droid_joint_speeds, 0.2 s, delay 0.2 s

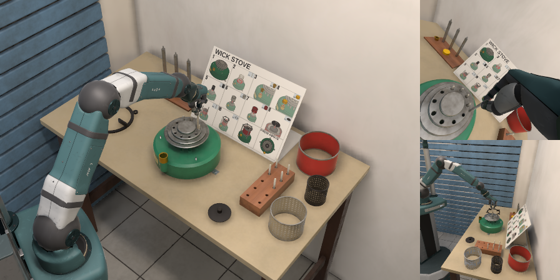R joints -27 34 90 16 0, 644 312 247, 6 2 -100, 89 46 6, 0, tips 15 38 124, 17 54 126, 6 44 65. Torso joints 667. Base. Camera -6 -870 1427, 36 61 -70, 86 -51 0

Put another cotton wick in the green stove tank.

[-0.22, 0.09, -0.07, -0.03, -0.03, 1.00, 0.000, 0.000, 0.000, 0.000, 0.000, 0.000, 0.000, 0.000, 0.000, 0.000, 0.000, 0.000, 0.00]
